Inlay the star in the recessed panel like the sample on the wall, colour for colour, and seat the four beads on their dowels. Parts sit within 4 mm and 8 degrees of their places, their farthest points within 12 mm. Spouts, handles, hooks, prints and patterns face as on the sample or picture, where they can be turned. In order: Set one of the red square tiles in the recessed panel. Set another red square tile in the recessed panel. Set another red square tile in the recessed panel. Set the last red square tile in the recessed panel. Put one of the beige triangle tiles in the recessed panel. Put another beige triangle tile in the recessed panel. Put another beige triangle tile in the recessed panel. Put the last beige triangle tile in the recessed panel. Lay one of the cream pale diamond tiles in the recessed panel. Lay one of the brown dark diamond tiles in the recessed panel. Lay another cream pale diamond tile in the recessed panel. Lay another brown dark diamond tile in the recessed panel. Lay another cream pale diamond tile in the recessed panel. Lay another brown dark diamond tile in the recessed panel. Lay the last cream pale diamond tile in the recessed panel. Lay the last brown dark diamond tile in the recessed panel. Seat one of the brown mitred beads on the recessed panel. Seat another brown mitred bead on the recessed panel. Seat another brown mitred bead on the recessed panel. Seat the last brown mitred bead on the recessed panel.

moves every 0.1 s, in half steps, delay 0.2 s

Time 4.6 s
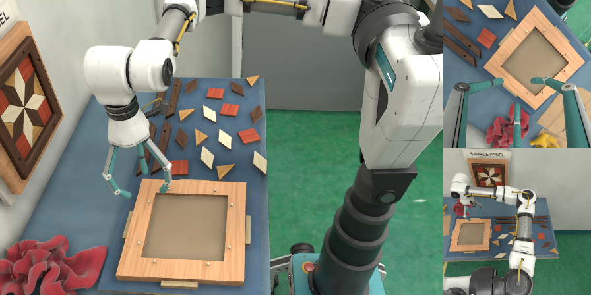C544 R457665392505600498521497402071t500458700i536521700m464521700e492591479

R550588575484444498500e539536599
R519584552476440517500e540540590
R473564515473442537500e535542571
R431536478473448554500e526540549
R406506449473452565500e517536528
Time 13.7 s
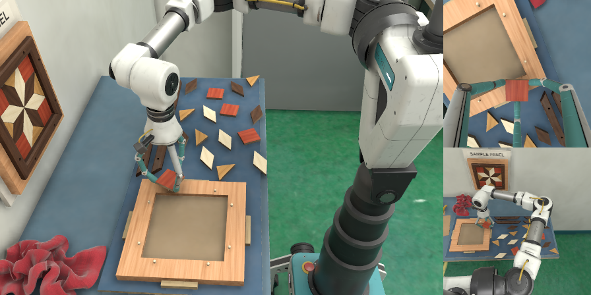C544 R464683410497600497451502587057t500464699i531518699m471517699e498597495

R496498432497548503500
R497498430496550505500
R495498429496550505500
R495498429496550505500
R495498429497548503500
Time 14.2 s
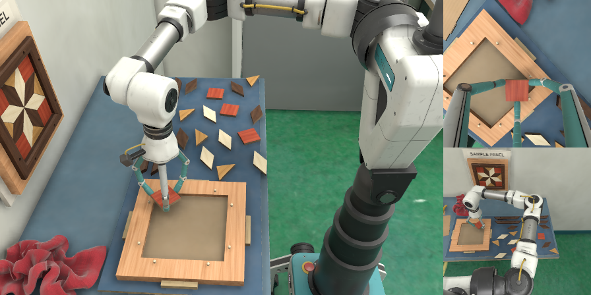C544 R463683395494600496487503599057t500464699i531518699m471517699e493597482

R495498429499548504500
R495498429499548504500
R495498429498550506500
R497500430498550506500
R496504432498550506500
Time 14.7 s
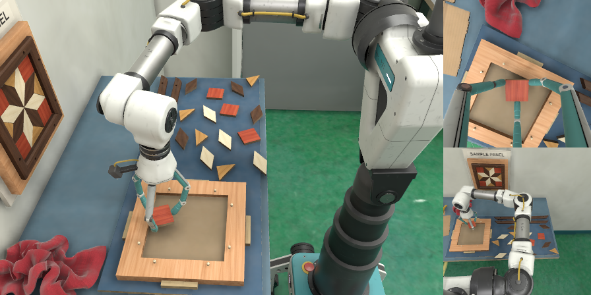C544 R461683381490599497520505598057t500464699i531518699m471517699e489597468

R495508434500548504500
R496514445500542504500
R498518456500534504500
R499514474499522502500
R501508487499512502500
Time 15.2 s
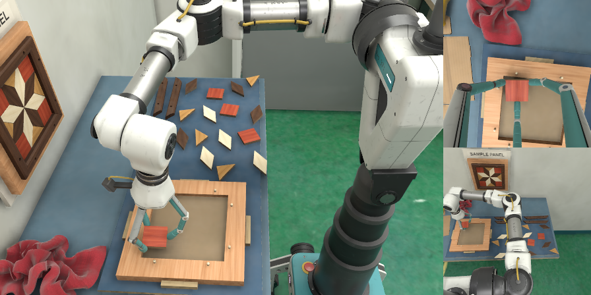C544 R459685370487599500548506588057t500464699i531518699m471517699e488598457

hold
hold
hold
R504502500
R504506500501498498500m507495499
R504512500
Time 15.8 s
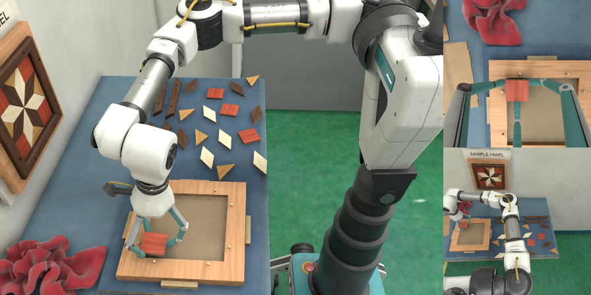C544 R459686368486599501554507584057t500464699i531518699m471517699e488599453

R503514499t500506499i493495499m505496499
R503512499t500502500i498498500m502499500
Rt500499500i501500500m500501500
Rt500499500i501500500m499501500
Rt500498500i501501500m498501500
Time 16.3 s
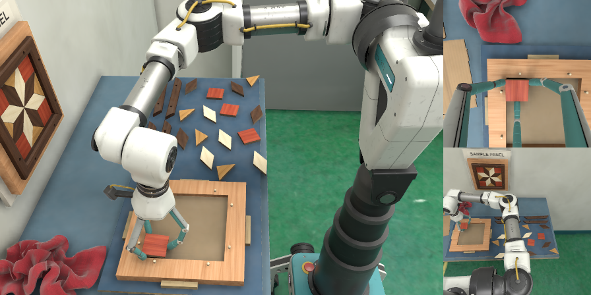C544 R460689368487599501554506584058t500464699i531518700m471517700e488601453

Rt500498500i502501500
Rt500498500m498501500
Rt500499500m497501500
R501498498m497501500
R494498498
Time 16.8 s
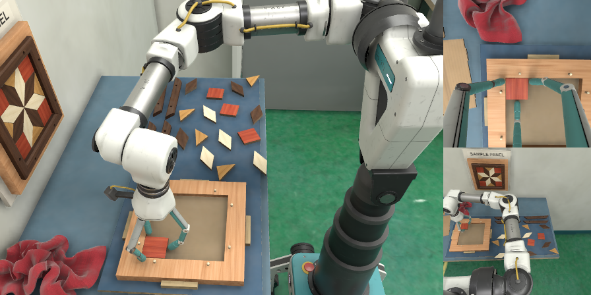C544 R460689368487599501554506584064t500461699i534520700m468519700e488601453

R487498499
R487498499
hold
hold
hold
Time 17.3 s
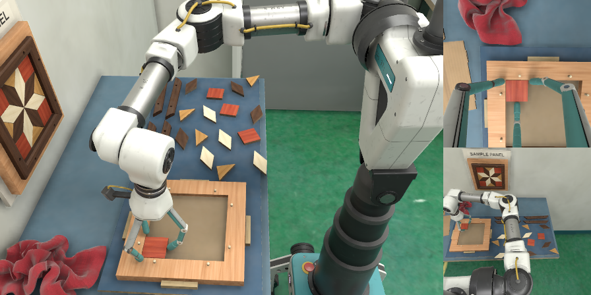C544 R458689368487599501554506584066t500461699i534520700m466520700e488601453

R503496497
R505492498
R507476498
R506460500t500498500i502501500m499501500
R507460516
R510472536
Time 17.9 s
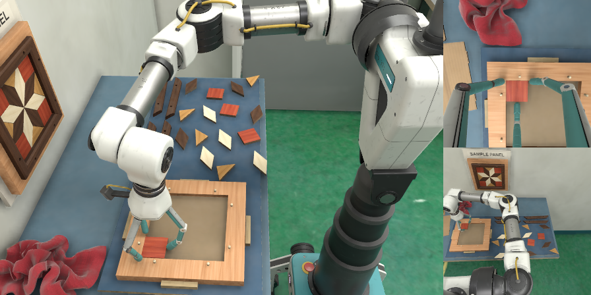C544 R458687368487599501554506584066t500461699i534520700m465520700e488599453

R519486574499502497500
R526494606e511488609
R531496632500504496500
R533496641
R533498641500502494500
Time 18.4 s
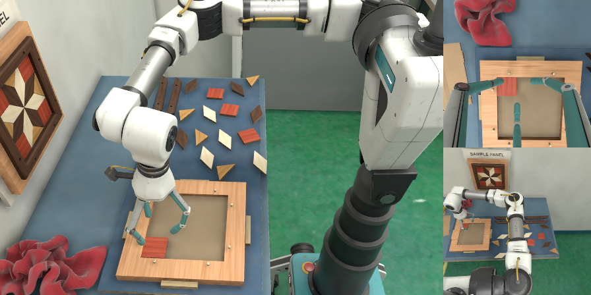C544 R461683380488599500554506584069t500459699i535521700m465521700e489596469

R533498643
R533498643502502494500
R535496644501504496500
R535496644501504496500
R535498644501504496500e580494625
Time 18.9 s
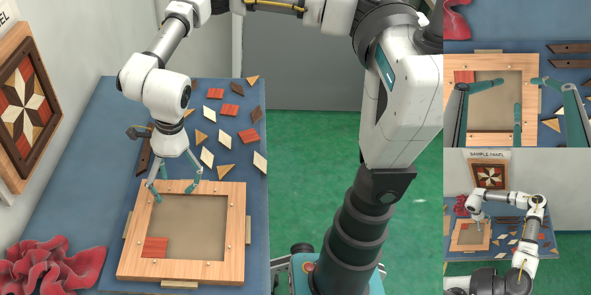C544 R467683410490600500556505583069t500459699i535521700m465521700e499595496

R535498644501502496500e590494623
R533498641500502496500e594494611
R533496641500502496500
R535498644500502494500
R533496643
